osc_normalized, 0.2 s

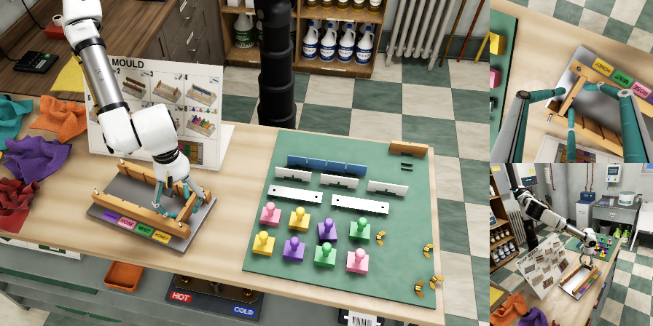R 327 -647 54, 5 2 -100, -91 -40 -5, 48, tips 0 -20 200, 31 18 199, -31 18 199. Base. Camera 899 -878 914, -51 39 -76, 66 75 -6

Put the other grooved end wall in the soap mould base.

[-0.003, 0.000, 0.032, 0.000, 0.000, 0.000, 0.45, 0.000, 0.000, 0.000, 0.000, 0.000, 0.000, 0.000, 0.000, 0.000, 0.000, 0.000, 0.000]
